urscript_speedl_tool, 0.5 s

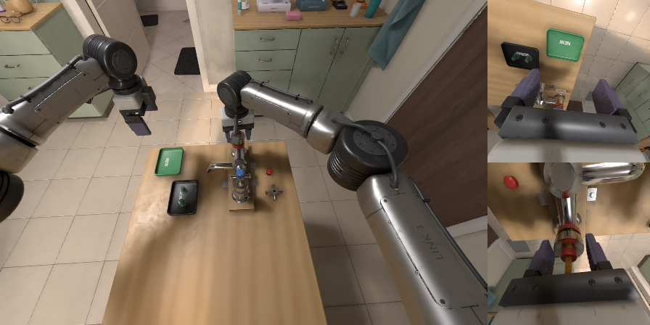R -19 475 427, 1 100 0, -99 1 -16, 54. L -279 384 409, 0 100 0, -7 0 100, 90. Base. Camera 591, 0 83 56, 100 0 0

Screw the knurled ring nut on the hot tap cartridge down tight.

speedl(in_tool([0.000, 0.000, 0.003, 0.00, 0.00, 0.00]), a=5) # right
rq_move(162) # right
speedl(in_tool([0.000, 0.000, -0.001, 0.00, 0.00, 0.00]), a=5) # left
rq_move(12) # left
set_base([0.000, 0.000, 0.000])
